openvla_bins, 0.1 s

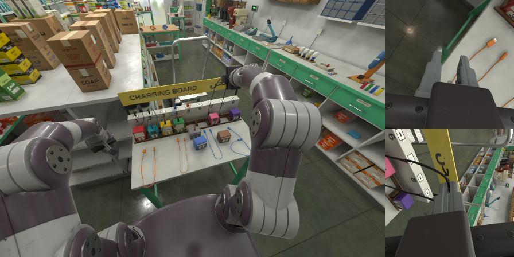R 160 -250 648, -17 -32 93, -10 -93 -34, 2. L -417 100 640, -23 46 86, 72 -51 47, 25. Base. Camera 776, 0 -67 -74

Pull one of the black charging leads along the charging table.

105 127 130 128 125 124 0 128 128 128 128 128 128 69 128 128 128
